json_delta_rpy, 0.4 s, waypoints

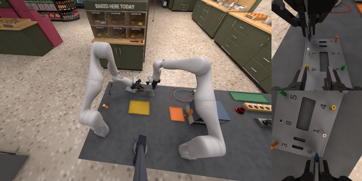R 594 -31 48, 0 0 -100, 87 49 0, 5. L 545 87 55, 18 -79 -58, -97 -22 0, 34. Camera -86 17 820, 61 14 -78, 22 -98 0

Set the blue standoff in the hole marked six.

{"right": {"position": {"x": -2.7, "y": -0.8, "z": -1.0}, "rotation": {"roll": -0.4, "pitch": -0.2, "yaw": -19.3}, "grip": 0.00}, "left": {"position": {"x": -0.7, "y": -1.3, "z": -25.5}, "rotation": {"roll": -0.1, "pitch": 0.0, "yaw": 0.2}}}
